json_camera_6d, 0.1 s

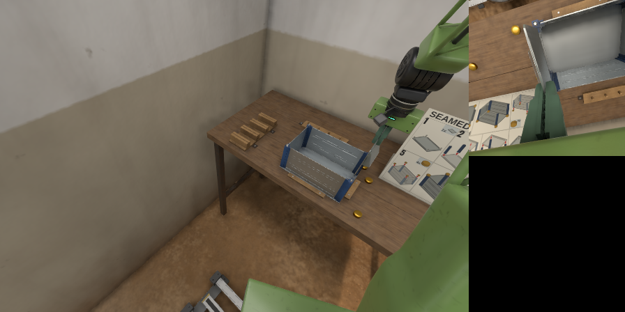R 445 -38 685, 0 68 73, -73 -50 46, 1. Camera 706, 0 -69 -73
{"arm": {"position": [0.445, -0.038, 0.685], "rotation": [-0.678, 0.536, -0.502, -0.735, -0.496, 0.462], "gripper": 0.001}}

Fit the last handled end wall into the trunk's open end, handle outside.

{"arm": {"position": [0.445, -0.031, 0.693], "rotation": [-0.678, 0.532, -0.507, -0.735, -0.492, 0.466], "gripper": 0.000}}
